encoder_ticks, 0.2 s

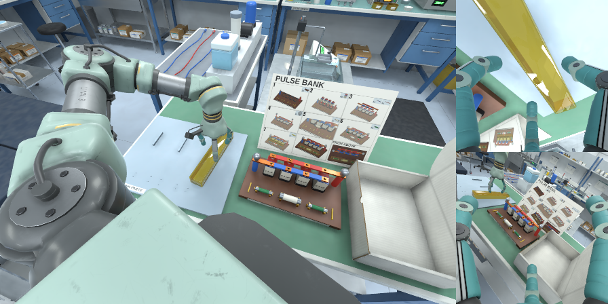R joints -13 32 57 140 -88 99 -144, 279 -276 332, 52 84 -12, 84 -53 -11, 142, tips 0 -82 147, 71 41 147, -71 41 147. L joints 88 67 -109 111 -123 84 124, 417 376 84, 1 0 -100, -22 98 0, 88, tips 0 52 146, 45 -26 147, -45 -26 146. Torso joints 456. Base. Head 39 51. Camera 83 48 636, 49 39 -78, 62 -78 0
1902,2409,2702,3636,1048,3172,405,142,0,-82,147,71,41,147,-71,41,147,3050,2811,810,3311,649,3003,3460,88,0,52,146,45,-26,147,-45,-26,146,456,0,0,2048,2487,2630

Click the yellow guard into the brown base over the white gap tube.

1902,2409,2702,3635,1048,3172,405,142,0,-82,147,71,41,147,-71,41,147,3015,2797,808,3294,637,2974,3481,88,0,52,146,45,-26,147,-45,-26,146,456,0,0,2048,2487,2630
